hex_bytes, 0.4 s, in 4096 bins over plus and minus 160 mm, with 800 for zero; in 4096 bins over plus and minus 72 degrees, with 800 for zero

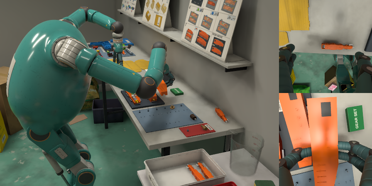R 108 591 1457, 8 96 26, 98 -12 16, 42, tips 0 -31 130, 12 28 130, -12 28 130. L -137 555 1726, -1 100 0, 30 0 -95, 126, tips 0 75 145, 12 -74 147, -12 -74 147. Base. Camera 661, -1 39 92, 100 2 0

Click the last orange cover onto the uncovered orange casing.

91E33480686580977AC91800800800800800800800800800800800800800800800000800800800800800800800800800800800800
